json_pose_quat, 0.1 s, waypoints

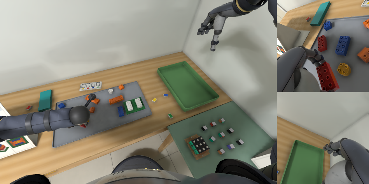R 532 -299 433, 0 0 -100, 100 0 0, 96, tips 15 -12 123, 21 106 124, 4 106 125, -13 107 122, -28 104 102. L 373 295 74, 0 0 -100, -38 -92 0, 58, tips 15 -10 124, 23 -83 125, 6 -83 125, -10 -41 57, -21 -40 52. Camera 123 -4 666, 59 -4 -81, -7 -100 0
{"right": {"position": [0.532, -0.299, 0.433], "rotation": [0.000, 0.707, 0.707, 0.000], "gripper": 0.096, "thumb": [0.015, -0.012, 0.123], "index": [0.021, 0.106, 0.124], "middle": [0.004, 0.106, 0.125], "ring": [-0.013, 0.107, 0.122], "little": [-0.028, 0.104, 0.102]}, "left": {"position": [0.373, 0.295, 0.074], "rotation": [0.002, 0.981, -0.195, -0.001], "gripper": 0.058, "thumb": [0.015, -0.010, 0.124], "index": [0.023, -0.083, 0.125], "middle": [0.006, -0.083, 0.125], "ring": [-0.010, -0.041, 0.057], "little": [-0.021, -0.040, 0.052]}}

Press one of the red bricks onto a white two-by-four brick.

{"left": {"position": [0.426, 0.191, 0.094], "rotation": [0.000, 0.927, -0.374, 0.002], "gripper": 0.044, "thumb": [0.017, -0.038, 0.119], "index": [0.023, -0.068, 0.124], "middle": [0.005, -0.070, 0.123], "ring": [-0.010, -0.042, 0.056], "little": [-0.021, -0.041, 0.051]}}
